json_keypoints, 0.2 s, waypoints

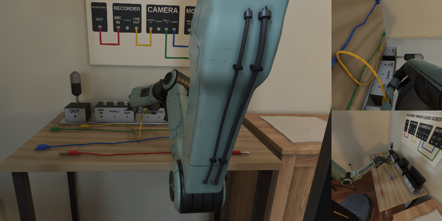R 435 -512 883, 24 -73 -64, 97 23 10, 3, tips 22 38 128, 26 66 130, 8 54 76, -13 51 68. Base. Camera 60 289 1163, 32 -90 -30, -94 -34 3
{"arm": {"points": [406.2, -424.3, 959.5, 424.0, -514.8, 881.9, 445.9, -509.6, 884.2], "thumb": [21.6, 38.2, 128.5], "index": [25.8, 65.7, 130.2], "middle": [8.2, 54.0, 76.0], "ring": [-13.5, 51.3, 67.7]}, "base": [0.0, 0.0, 0.000]}

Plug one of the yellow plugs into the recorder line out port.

{"arm": {"points": [442.9, -413.4, 938.4, 473.5, -500.1, 860.6, 492.1, -493.2, 862.8], "thumb": [24.4, 54.5, 120.1], "index": [27.7, 51.6, 121.7], "middle": [8.2, 53.9, 76.2], "ring": [-13.5, 50.5, 68.1]}}
